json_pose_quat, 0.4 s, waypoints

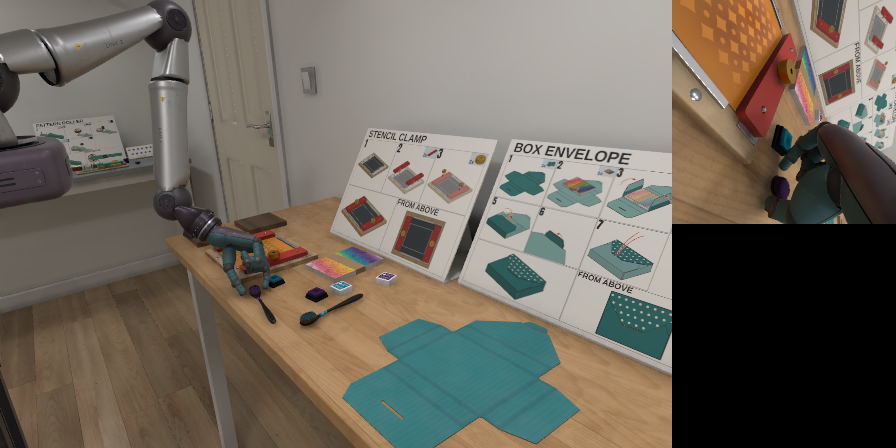R 419 -100 16, -7 -57 -82, 99 -14 1, 19, tips 15 23 124, 15 70 125, 7 43 71, -10 40 62, -22 40 57. Base. Camera 119 -914 419, 50 80 -32, 83 -55 -8
{"arm": {"position": [0.419, -0.100, 0.016], "rotation": [0.200, 0.720, 0.626, -0.225], "gripper": 0.019, "thumb": [0.015, 0.023, 0.124], "index": [0.015, 0.070, 0.125], "middle": [0.007, 0.043, 0.071], "ring": [-0.010, 0.040, 0.062], "little": [-0.022, 0.040, 0.057]}, "base": [0.000, 0.000, 0.000]}

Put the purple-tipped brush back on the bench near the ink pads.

{"arm": {"position": [0.419, -0.100, 0.020], "gripper": 0.017, "thumb": [0.016, 0.024, 0.124], "index": [0.015, 0.070, 0.126], "middle": [0.006, 0.043, 0.074], "ring": [-0.010, 0.040, 0.066], "little": [-0.021, 0.039, 0.059]}}
